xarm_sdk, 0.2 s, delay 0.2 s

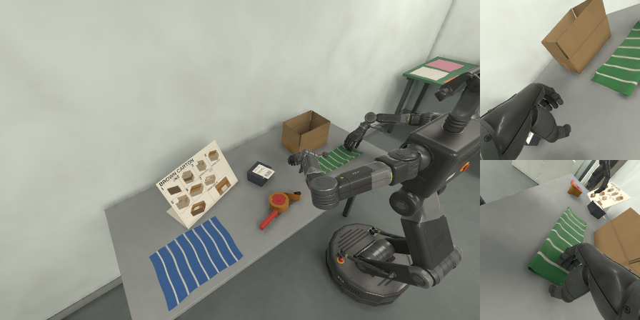R 453 -177 816, 0 4 -100, -1 100 4, 46, tips 15 17 125, 21 77 125, 4 77 125, -12 77 122, -28 79 109. L 435 331 933, 9 -3 -100, -94 34 -9, 44, tips 15 -18 124, 21 -77 125, 4 -76 125, -13 -77 121, -28 -79 109. Base. Camera -254 1032 1876, 67 -33 -67, -50 -86 -8
right.set_servo_cartesian([453.0, -177.5, 815.9, 177.9, 0.1, -179.6])
right.set_gripper_position(403)
right.move_thumb(14.7, 16.5, 124.6)
right.move_index(21.1, 76.9, 125.5)
right.move_middle(4.0, 77.1, 125.4)
right.move_ring(-12.3, 77.0, 121.6)
right.move_little(-28.0, 78.7, 109.3)
left.set_servo_cartesian([435.4, 330.8, 933.1, -174.9, 0.3, -109.6])
left.set_gripper_position(390)
left.move_thumb(14.5, -17.5, 124.4)
left.move_index(20.8, -76.7, 125.1)
left.move_middle(3.7, -76.4, 125.3)
left.move_ring(-12.6, -77.3, 121.5)
left.move_little(-27.9, -79.2, 109.2)
base.move(0.0, 0.0, 0.0)

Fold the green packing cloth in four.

right.set_servo_cartesian([452.3, -175.8, 814.1, 177.8, 0.0, -179.5])
right.set_gripper_position(202)
right.move_thumb(16.6, 36.4, 120.6)
right.move_index(21.1, 66.6, 124.5)
right.move_middle(4.0, 72.0, 124.4)
right.move_ring(-12.3, 74.0, 121.6)
right.move_little(-28.0, 75.7, 109.3)
left.set_servo_cartesian([435.5, 330.8, 933.0, -174.9, 0.3, -109.6])
left.move_thumb(14.7, -17.5, 124.4)
left.move_index(20.8, -76.9, 125.1)
left.move_middle(3.7, -76.2, 125.2)
left.move_ring(-12.6, -77.5, 121.5)
left.move_little(-27.8, -79.3, 109.2)
base.move(0.0, -0.1, 0.0)
